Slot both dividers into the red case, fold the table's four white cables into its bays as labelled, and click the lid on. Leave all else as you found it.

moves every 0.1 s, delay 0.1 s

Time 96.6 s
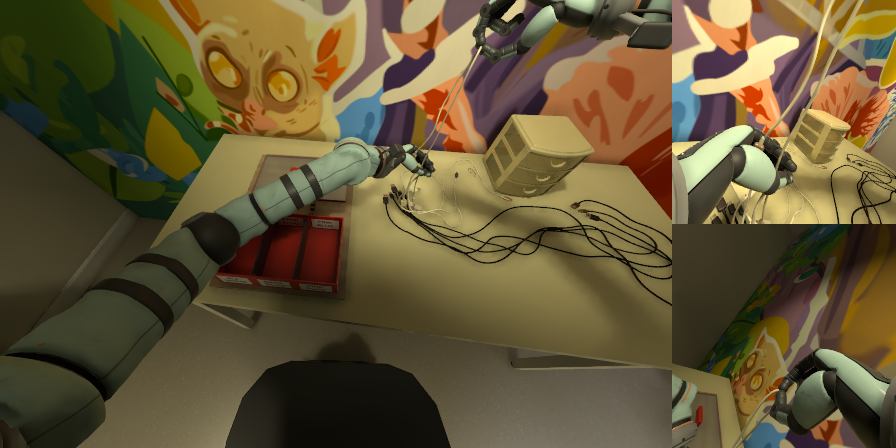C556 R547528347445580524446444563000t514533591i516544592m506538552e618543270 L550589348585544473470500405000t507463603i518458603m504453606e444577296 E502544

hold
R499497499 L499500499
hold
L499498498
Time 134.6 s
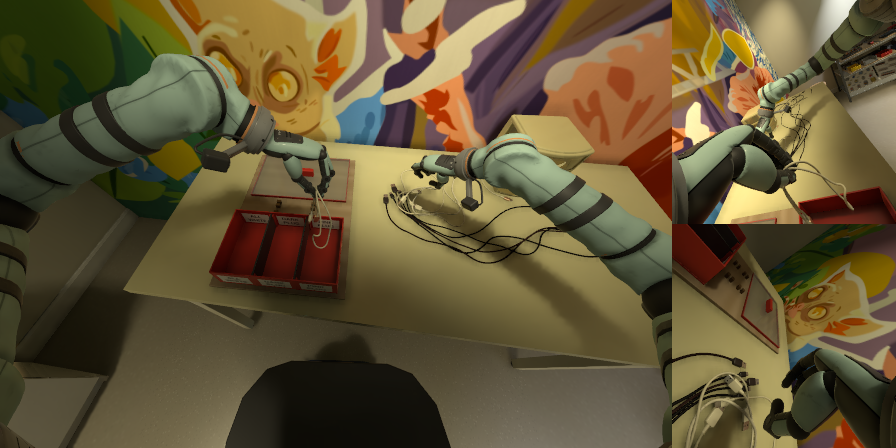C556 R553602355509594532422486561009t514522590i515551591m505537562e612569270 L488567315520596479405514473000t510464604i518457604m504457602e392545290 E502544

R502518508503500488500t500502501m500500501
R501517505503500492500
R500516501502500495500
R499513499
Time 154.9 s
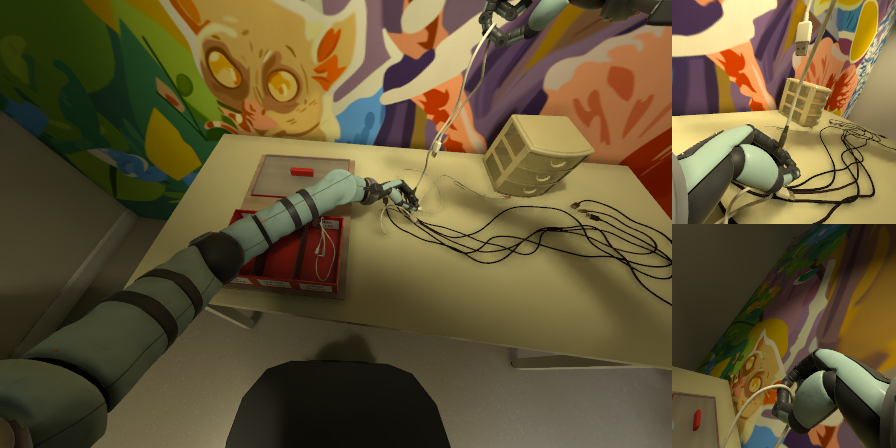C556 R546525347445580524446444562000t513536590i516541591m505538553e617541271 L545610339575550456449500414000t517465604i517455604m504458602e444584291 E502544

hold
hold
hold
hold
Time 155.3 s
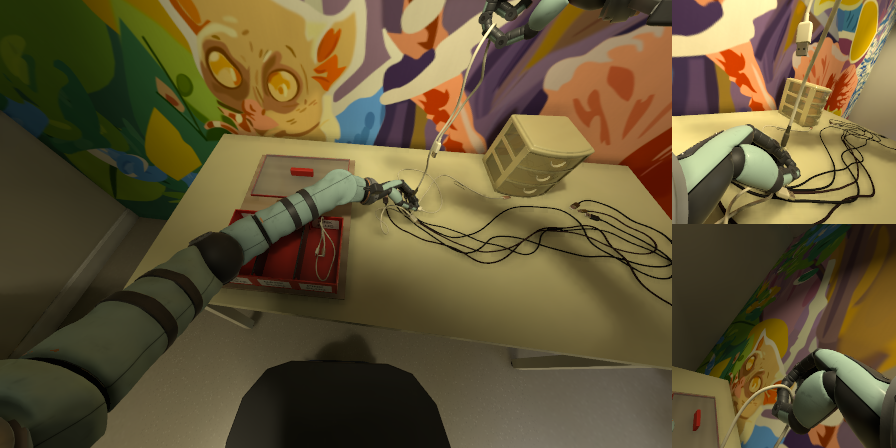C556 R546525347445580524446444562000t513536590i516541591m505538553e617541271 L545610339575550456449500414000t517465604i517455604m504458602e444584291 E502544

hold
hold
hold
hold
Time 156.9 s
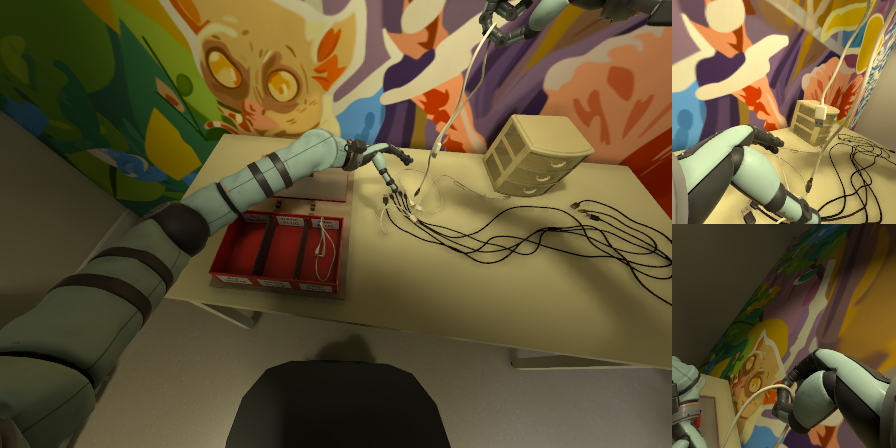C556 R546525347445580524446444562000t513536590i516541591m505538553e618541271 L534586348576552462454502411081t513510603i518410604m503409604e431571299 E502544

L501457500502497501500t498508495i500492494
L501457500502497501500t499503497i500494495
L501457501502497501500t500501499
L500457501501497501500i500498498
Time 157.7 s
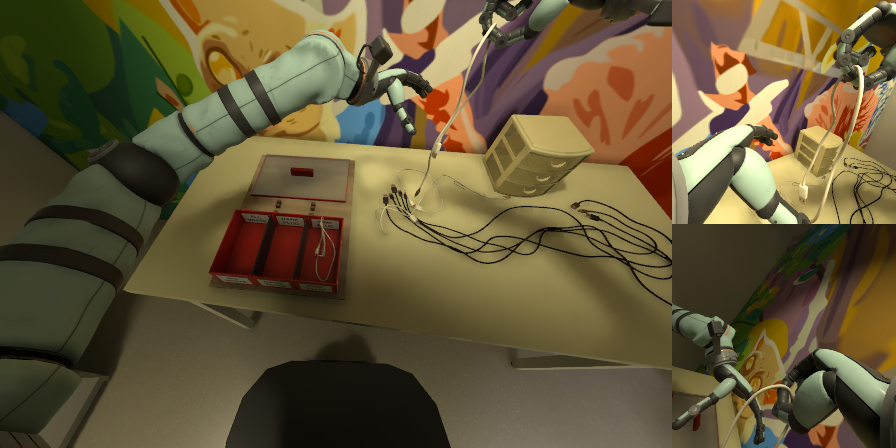C556 R546525347445580524446444562000t513536590i516541591m505538553e618541271 L535551350577557472463504407081t512524596i517398596m503397597e430547305 E502544

hold
hold
hold
hold
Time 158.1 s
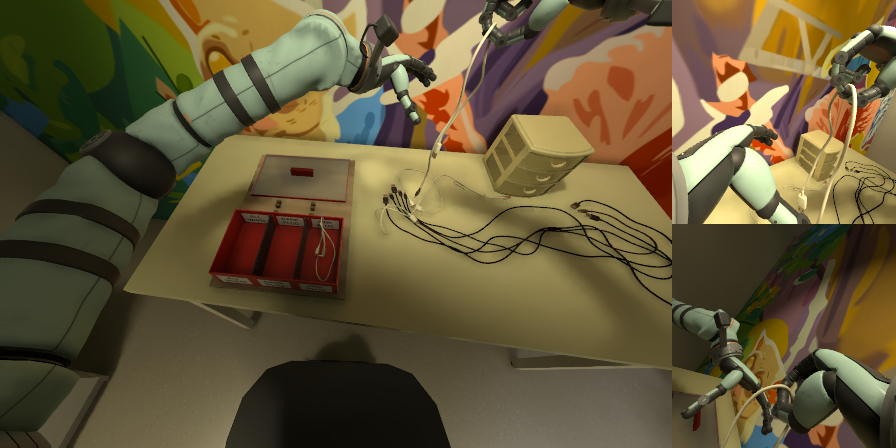C556 R546525347445580524446444562000t513536590i516541591m505538553e618541271 L536548350577557473464505407081t512524596i517398596m503397597e431545305 E502544

L505503496t500498501i500503502m500502502
L512508494t500492505i500509506m500508506
L518512492t500488507i500512508m500511508
L522514491i500512506m500512506
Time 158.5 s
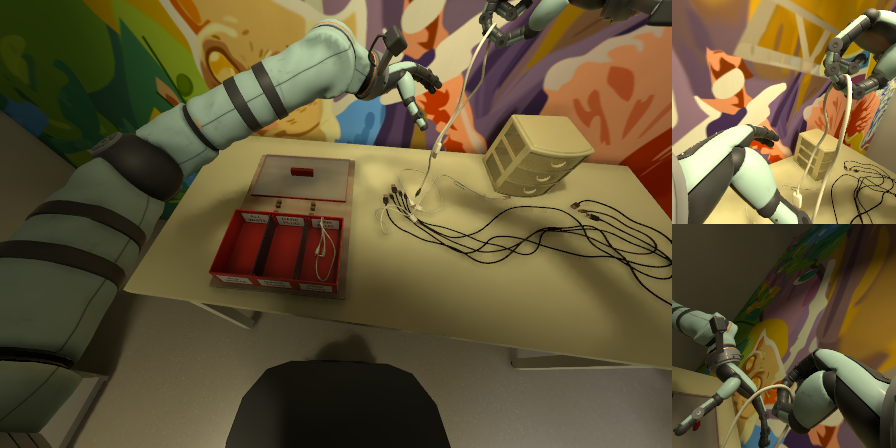C556 R546525347445580524446444562000t513536590i516541591m505538553e618541271 L539551349577557473463505407081t512520599i517402600m503401601e433546305 E502544

L523515490i500507504m500506503
L522514490t500494502i500502501m500501500
L519512491t500485504i500507502m500503500
L514509493t500498500i500501500m500501500
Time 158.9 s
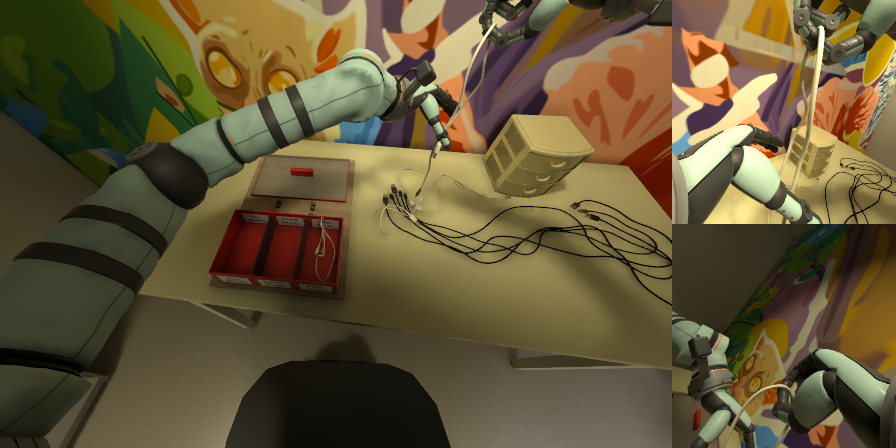C556 R546525347445580524446444562000t513536590i516541591m505538553e617541271 L550558345577557472463505407081t512510603i517411604m503409605e440549305 E502544

L507504496t501490502i500506502m500506501
Lt500505499i500497500m500501501
Lt500505499
hold
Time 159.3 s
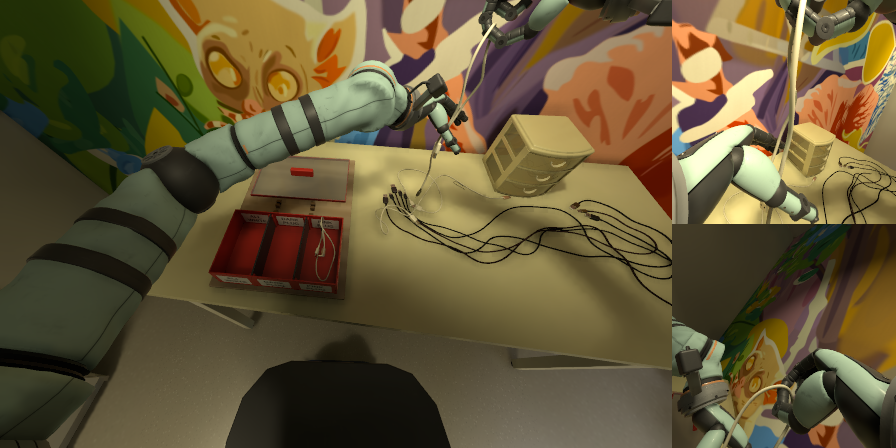C556 R546525347445580524446444562000t513536590i516541591m505538553e617541271 L553560344577557473463505407079t513505605i517414605m504413605e444551305 E502544

L499498498
hold
hold
Lt502490501i501498499m500512500
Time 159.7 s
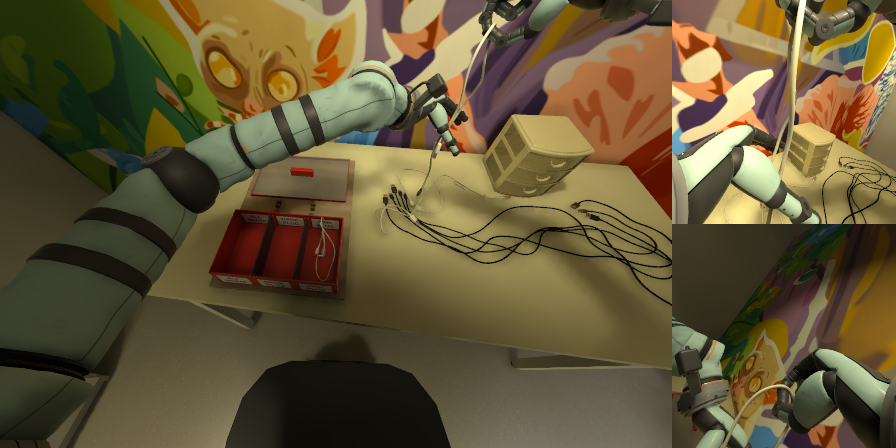C556 R546525347445580524446444562000t513536590i516541591m505538553e617541271 L553560344577557473464505407081t513509604i517414605m504412606e444551305 E502544

Lt503482502i501509502m500517500
Lt504469502i502517503m499514501
Lt503472500i502517503m499512501
Lt503475499i501517501m499511501
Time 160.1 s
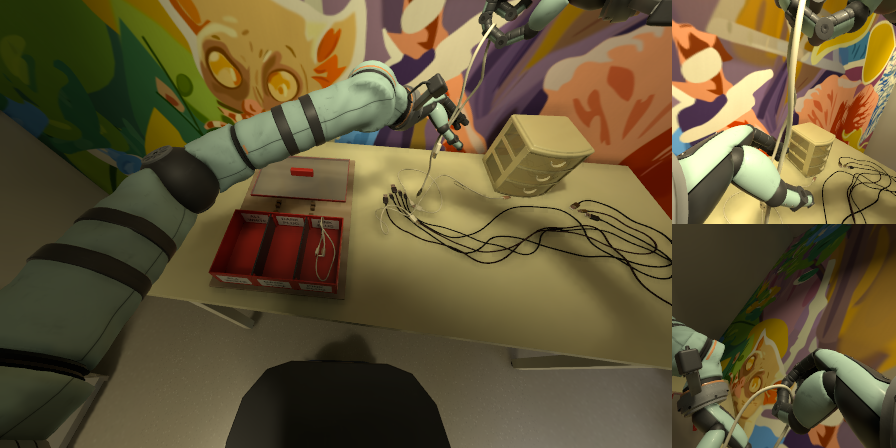C556 R546525347445580524446444562000t513536590i516541591m505538553e617541271 L553560344577557473463505407046t516487606i519429608m503428606e444551305 E502544

Lt502481497i499516499m500512500
Li499514499m500512499
Li499509498m501512498
Li499506499m501512498
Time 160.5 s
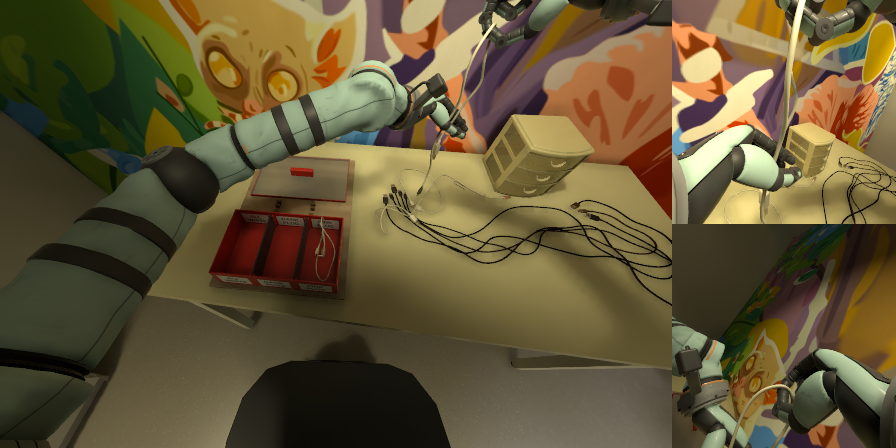C556 R546525347445580524446444562000t513536590i516541591m505538553e617541271 L553560344577557473463505407008t518465604i519447608m503442606e444551305 E502544

Li500504499m501512497
Li500504498m500510497
Li500502499
Li500503499
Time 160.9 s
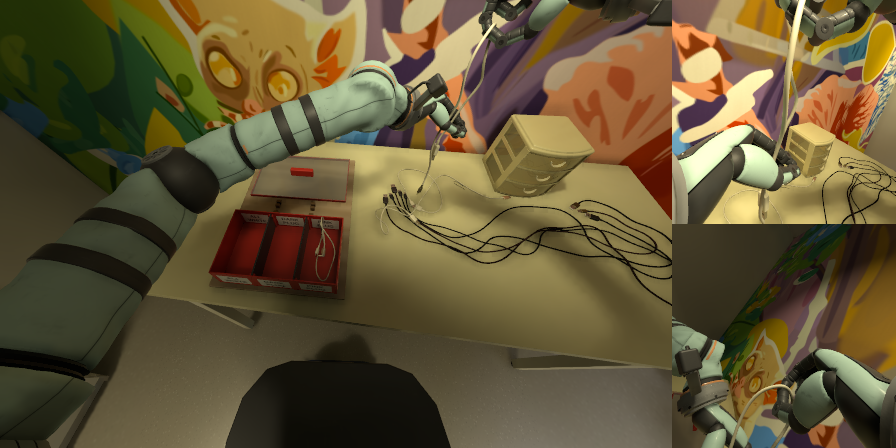C556 R546525347445580524446444562000t513536590i516541591m505538553e617541271 L553560344577557473463505407000t518463603i518453606m503456603e444551305 E502544

Li499505498
hold
hold
Li500504498
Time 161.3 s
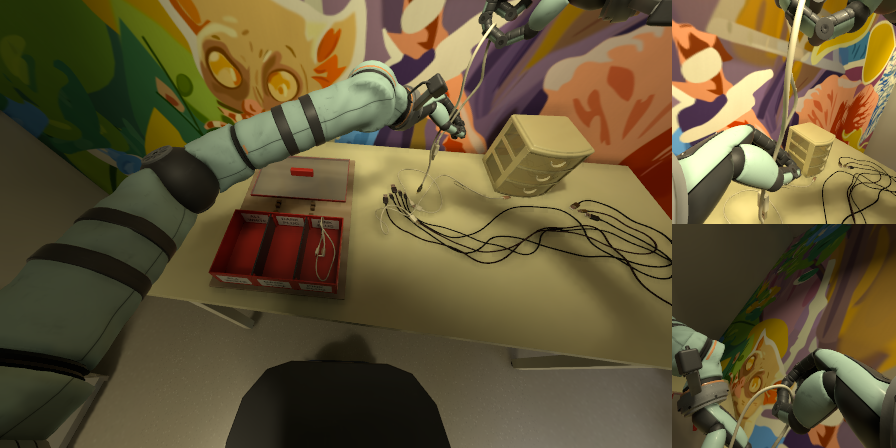C556 R546525347445580524446444562000t513536590i516541591m505538553e617541271 L553560344577557473463505407000t518464604i517455605m503457602e444551305 E502544

hold
R499501499 L493498499501500501500
R499509499498500502500 L481497501502500503500
R498516498496500503500 L468495503503499506500
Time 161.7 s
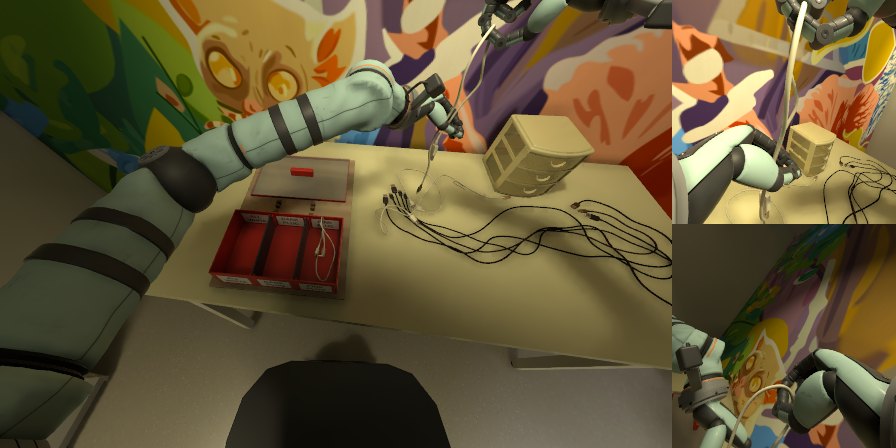C556 R546526347445580524446444563000t513536590i516541591m505538553e617541271 L551560345577559473463506407000t518465604i518455605m503457602e443551305 E502544

R498522498495500504500 L458494504505499509500
R498527499495499504500 L454494504506500511500
R499532499495499504500 L457494503505500511500e470484498
R500538499496500503500 L466494503506500510500e478483498
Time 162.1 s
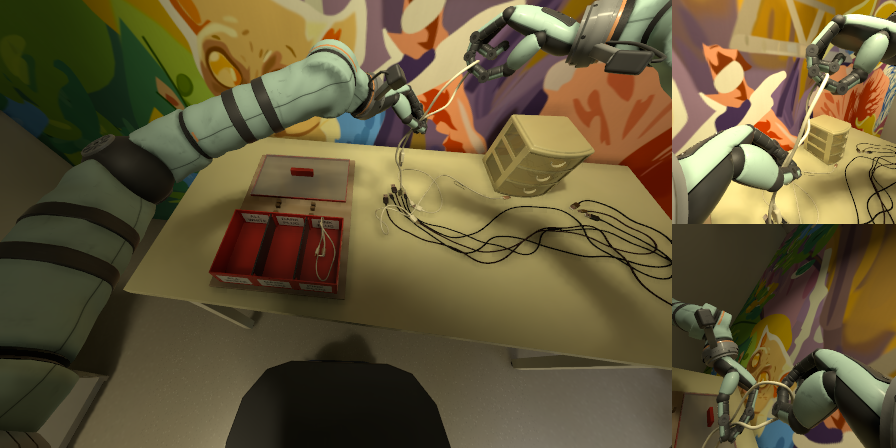C556 R546537347440578518449446566000t513536590i516541591m505538553e619547269 L533559347568570479464508407000t518465604i518455605m503457602e430547305 E502544

R500545499 L478495502506501510500e489486499
R499550498 L487495500506501511500
R499552499 L492495499506501511500
R499548499500500500500 L494495498506501509500
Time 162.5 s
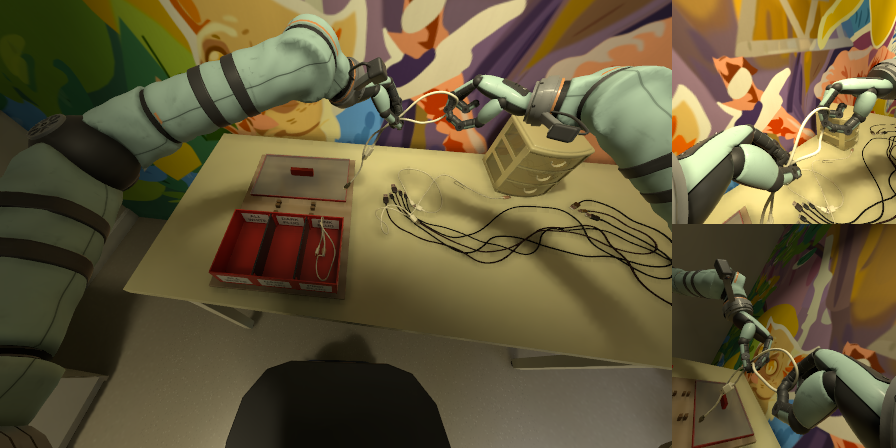C556 R546558347438577516450446568000t513536590i516541591m505538553e619559265 L524557348556581486462510408000t518465604i518456604m503457602e423540304 E502544

R499540499 L495496498505500507500
R499528499 L496497499503500505500
R499512498 L497497499502500503500
L498497499
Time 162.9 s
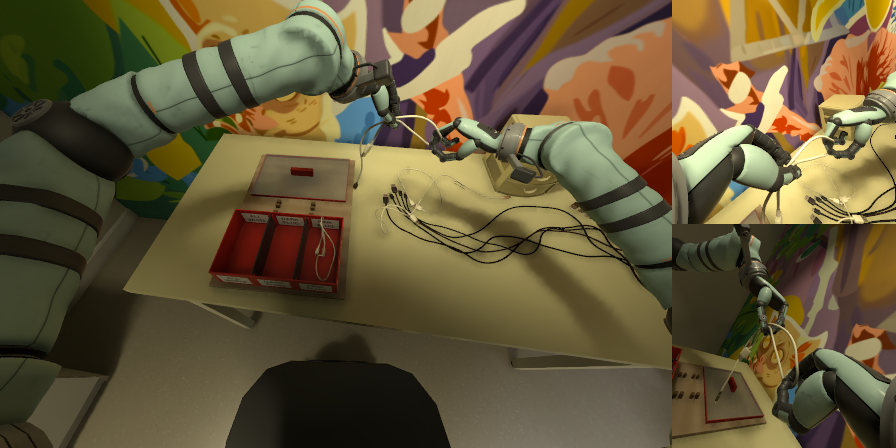C556 R546574347438577516450446568000t513536590i516541591m506538553e617570262 L522557348548587491460512409000t518465604i518455605m503457602e423536304 E502544

L498497499500500500500
hold
hold
hold
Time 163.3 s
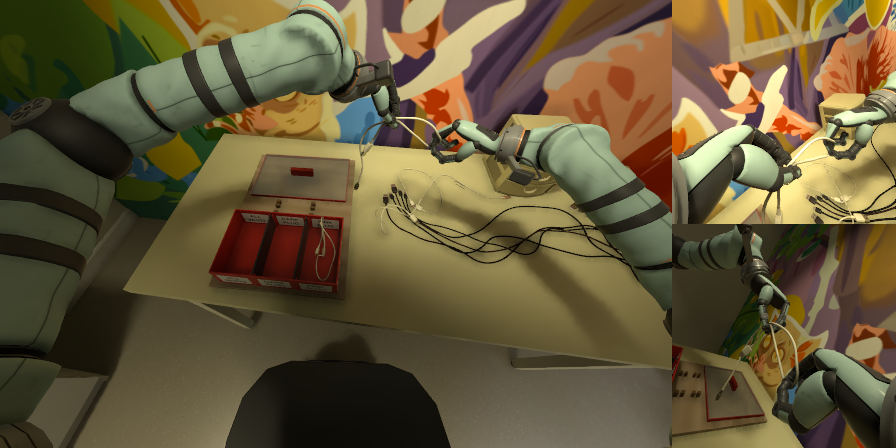C556 R546574346438577516450446568000t513536590i516541591m506538553e617571261 L522557348547588491460512409000t518465604i518455605m503457602e423535304 E502544

hold
hold
hold
hold
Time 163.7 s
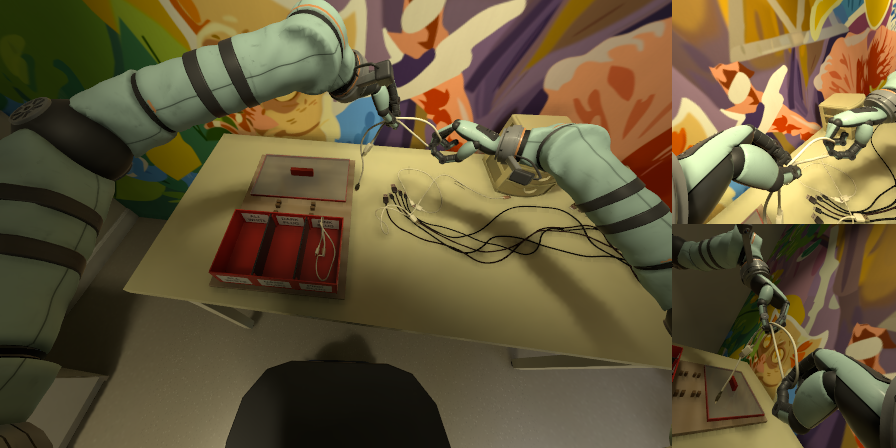C556 R546574346438577516450446568000t513536590i516541591m506538553e617570261 L522557348547588491460512409000t518465604i518455605m503457602e424535304 E502544

hold
hold
hold
hold
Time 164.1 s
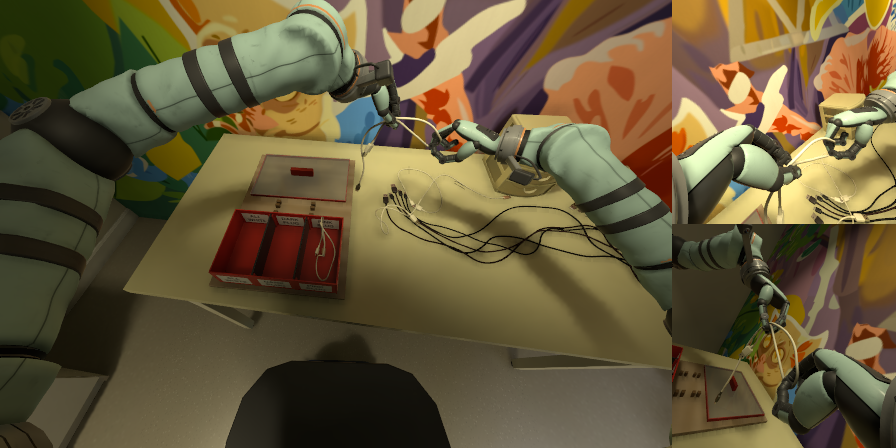C556 R546574346438577516450446568000t513536590i516541591m506538553e617570261 L522557348547588491460512409000t518465604i518455605m503457602e423535304 E502544

hold
hold
hold
hold
hold
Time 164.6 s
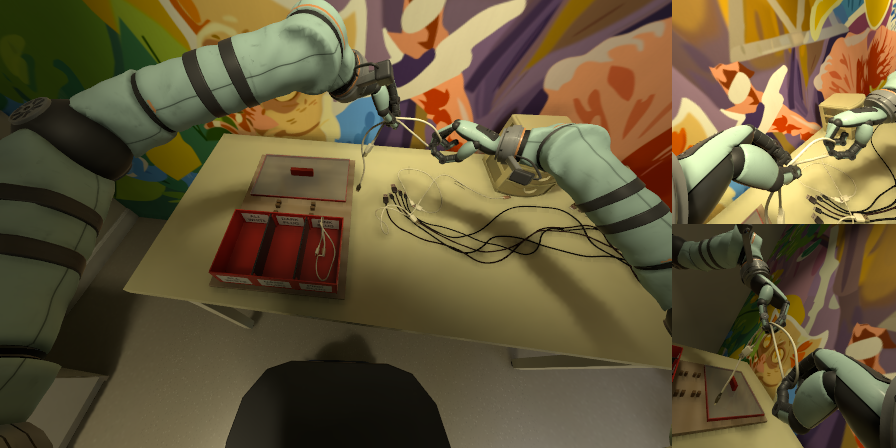C556 R546574346438577516450446568000t513536590i516541591m506538553e617570261 L522557348547588491460512409000t518465604i518455605m503457602e423535304 E502544

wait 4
R499499499
hold
hold
hold
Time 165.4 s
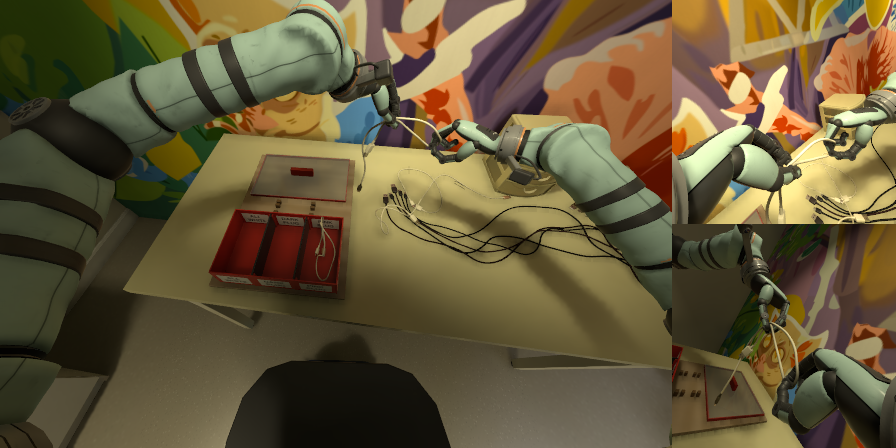C556 R546574347438577516450446568000t513536590i516541591m506538553e617570261 L522557348548588491460512409000t518465604i518455605m503457602e423535304 E502544

hold
hold
hold
hold
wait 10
